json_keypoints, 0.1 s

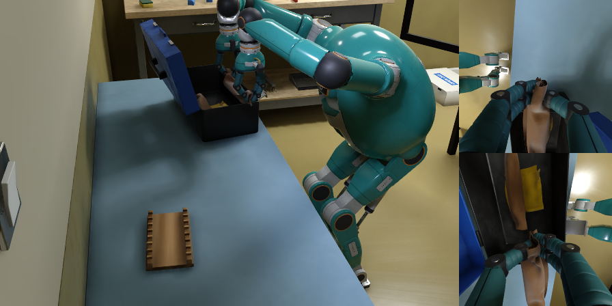R 504 -37 193, -2 0 -100, -100 -8 2, 0, tips 0 -9 146, 12 4 147, -12 4 145. L 488 155 192, -2 0 -100, 100 8 -2, 0, tips 0 12 146, 12 -4 147, -12 -4 147. Base. Camera 879 1451 788, -21 -84 -51, -97 25 0
{"right": {"points": [505.9, -36.6, 312.8, 513.8, -36.1, 192.6, 493.8, -37.7, 193.0], "thumb": [0.0, -8.9, 145.6], "index": [11.5, 3.8, 146.9], "middle": [-11.5, 3.8, 145.5]}, "left": {"points": [489.8, 154.6, 312.3, 497.6, 155.7, 192.1, 477.6, 154.2, 192.5], "thumb": [0.0, 11.9, 145.7], "index": [11.5, -4.2, 147.1], "middle": [-11.5, -4.3, 147.4]}, "base": [0.0, 0.0, 0.000]}

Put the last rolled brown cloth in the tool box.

{"right": {"points": [509.9, -68.5, 313.8, 517.7, -68.0, 193.6, 497.8, -69.8, 194.0], "thumb": [0.0, 23.8, 123.3], "index": [11.5, -23.9, 130.2], "middle": [-11.5, -18.6, 131.9]}, "left": {"points": [491.0, 124.6, 313.3, 499.6, 124.7, 193.2, 479.7, 123.0, 193.4], "thumb": [0.0, -21.2, 124.3], "index": [11.5, 23.4, 130.5], "middle": [-11.5, 23.9, 130.0]}}
